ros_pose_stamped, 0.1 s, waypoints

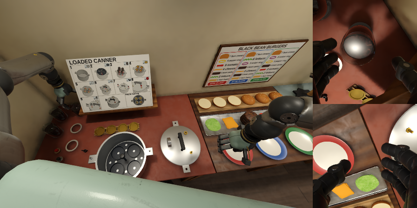R 355 -296 1009, 1 0 -100, 6 100 1, 45, tips 0 -30 145, 23 32 147, 0 32 147, -23 33 147. L 531 638 954, -1 0 -100, 87 -49 -1, 81, tips 0 51 145, 23 -48 147, 0 -48 147, -23 -48 147. Base. Camera 129 13 1586, 59 10 -80, 16 -99 0
right_pose: {position: {x: 0.3547, y: -0.2955, z: 1.0092}, orientation: {x: 0.029, y: 1.000, z: 0.002, w: 0.005}}
right_gripper: {position: 0.0452}
right_thumb: {thumb_x: 0.0000, thumb_y: -0.0305, thumb_z: 0.1453}
right_index: {index_x: 0.0230, index_y: 0.0325, index_z: 0.1469}
right_middle: {middle_x: 0.0000, middle_y: 0.0325, middle_z: 0.1470}
right_ring: {ring_x: -0.0230, ring_y: 0.0325, ring_z: 0.1467}
left_pose: {position: {x: 0.5315, y: 0.6380, z: 0.9535}, orientation: {x: -0.864, y: -0.503, z: 0.003, w: 0.001}}
left_gripper: {position: 0.0813}
left_thumb: {thumb_x: 0.0000, thumb_y: 0.0505, thumb_z: 0.1455}
left_index: {index_x: 0.0230, index_y: -0.0485, index_z: 0.1467}
left_middle: {middle_x: 0.0000, middle_y: -0.0485, middle_z: 0.1467}
left_ring: {ring_x: -0.0230, ring_y: -0.0485, ring_z: 0.1467}
base: {forward: 0.0000, left: 0.0000, turn_left: 0.000}

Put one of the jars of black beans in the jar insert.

right_pose: {position: {x: 0.3546, y: -0.2951, z: 1.0094}, orientation: {x: 0.029, y: 1.000, z: 0.003, w: 0.005}}
right_gripper: {position: 0.0448}
right_thumb: {thumb_x: 0.0000, thumb_y: -0.0305, thumb_z: 0.1452}
right_index: {index_x: 0.0230, index_y: 0.0327, index_z: 0.1471}
right_middle: {middle_x: 0.0000, middle_y: 0.0322, middle_z: 0.1462}
right_ring: {ring_x: -0.0230, ring_y: 0.0332, ring_z: 0.1470}
left_pose: {position: {x: 0.5242, y: 0.6377, z: 0.9414}, orientation: {x: -0.864, y: -0.503, z: 0.003, w: 0.001}}
left_gripper: {position: 0.0819}
left_thumb: {thumb_x: 0.0000, thumb_y: 0.0509, thumb_z: 0.1454}
left_index: {index_x: 0.0230, index_y: -0.0488, index_z: 0.1467}
left_middle: {middle_x: 0.0000, middle_y: -0.0488, middle_z: 0.1467}
left_ring: {ring_x: -0.0230, ring_y: -0.0488, ring_z: 0.1467}
base: {forward: 0.0003, left: -0.0003, turn_left: 0.000}
